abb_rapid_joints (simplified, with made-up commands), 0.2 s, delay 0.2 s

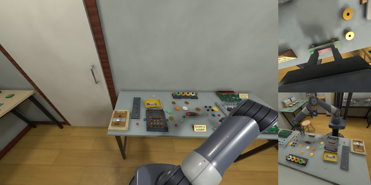R joints 55 61 54 0 64 -54, 405 -487 828, 0 -1 -100, -1 -100 1, 44. Torso joints 469. Base. Camera 26 153 1505, 77 1 -64, 2 -100 0
MoveAbsJ [54.6,61.5,54.2,-0.4,64.2,-53.7], v10, fine, tool0;
g_MoveTo 44.1;
Set_torso [468.9];
Set_base [0.0,0.0,0.0];

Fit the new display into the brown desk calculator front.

MoveAbsJ [54.6,61.3,54.2,-0.3,64.4,-53.7], v10, fine, tool0;
g_MoveTo 36.2;
